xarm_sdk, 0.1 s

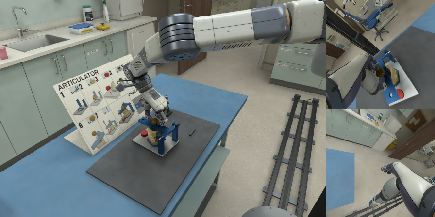R 583 1 538, 0 0 -100, 100 0 0, 96, tips 15 -12 123, 21 106 124, 4 106 125, -13 107 122, -28 104 102. L 351 550 104, 0 0 -100, 86 51 0, 13, tips 17 -28 107, 17 -65 108, 6 -45 63, -11 -43 56, -22 -41 51. Base. Camera -317 792 630, 78 -32 -54, -38 -92 0
right.set_servo_cartesian([582.8, 1.4, 537.8, -180.0, 0.0, 90.0])
right.set_gripper_position(850)
right.move_thumb(14.9, -12.0, 123.1)
right.move_index(21.1, 105.6, 124.2)
right.move_middle(3.9, 106.3, 125.3)
right.move_ring(-12.6, 106.7, 121.6)
right.move_little(-28.1, 104.4, 102.2)
left.set_servo_cartesian([350.6, 549.9, 104.4, 180.0, 0.1, 120.7])
left.set_gripper_position(111)
left.move_thumb(17.0, -27.7, 106.8)
left.move_index(17.4, -65.3, 108.1)
left.move_middle(6.1, -45.3, 62.7)
left.move_ring(-10.5, -43.2, 55.9)
left.move_little(-22.0, -41.4, 50.7)
base.move(0.0, 0.0, 0.0)

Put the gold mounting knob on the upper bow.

right.set_servo_cartesian([582.8, 1.8, 537.8, -180.0, 0.0, 90.0])
left.set_servo_cartesian([350.4, 549.8, 103.3, 180.0, 0.1, 130.2])
left.set_gripper_position(158)
left.move_thumb(16.0, -22.7, 107.8)
left.move_index(16.5, -69.3, 108.1)
left.move_middle(6.1, -45.0, 62.5)
left.move_ring(-10.7, -43.5, 55.8)
left.move_little(-21.5, -41.0, 51.5)
